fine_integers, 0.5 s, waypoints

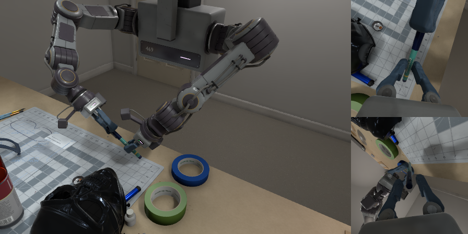R 448 26 130, -13 74 -66, -32 -66 -68, 27. L 437 91 83, 13 -63 -76, -98 -21 0, 9. Base. Camera 876 452 558, -75 -38 -55, -49 87 7
44785,2606,12990,-22925,3138,3213,2742,43652,9092,8256,20209,-16378,7337,912,0,0,0

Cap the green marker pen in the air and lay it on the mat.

45130,496,14863,-22940,3125,3245,2740,43513,10027,7414,21145,-16255,6595,28,-4,0,0
